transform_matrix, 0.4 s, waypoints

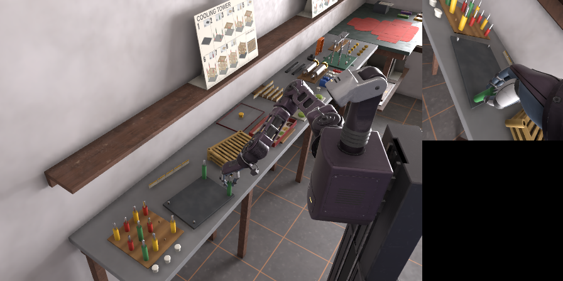R 373 -268 72, 0 0 -100, 100 3 0, 11, tips 12 25 105, 20 50 105, 5 49 105, -8 36 47, -18 35 43. Base. Camera 308 771 1090, 10 -78 -61, -99 -14 1
matrix: -0.035 0.999 0.005 0.373 0.999 0.035 0.000 -0.268 -0.001 0.004 -1.000 0.072; gripper: 0.011; thumb: 0.012 0.025 0.105; index: 0.020 0.050 0.105; middle: 0.005 0.049 0.105; ring: -0.008 0.036 0.047; little: -0.018 0.035 0.043
base: 0.000 0.000 0.000

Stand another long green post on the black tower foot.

matrix: -0.034 0.999 0.004 0.373 0.999 0.034 0.000 -0.268 0.000 0.004 -1.000 0.072; gripper: 0.020; thumb: 0.012 0.020 0.105; index: 0.020 0.055 0.106; middle: 0.005 0.054 0.105
